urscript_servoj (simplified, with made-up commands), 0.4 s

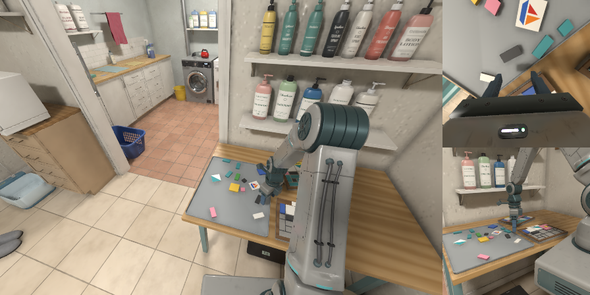R joints 11 33 7 119 -8 28 -39, 496 -46 59, 0 0 -100, 65 -76 0, 62. Torso joints 486. Base. Camera 9 154 749, 78 4 -62, 5 -100 0
servoj([0.1998, 0.5815, 0.1139, 2.0748, -0.1359, 0.4879, -0.6892])
rq_move(111)
set_torso([0.486])
set_base([0.000, 0.000, 0.0000])

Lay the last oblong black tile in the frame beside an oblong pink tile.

servoj([0.1913, 0.6531, 0.1963, 2.0030, -0.2505, 0.5053, -0.8931])
set_base([0.000, 0.000, 0.0002])
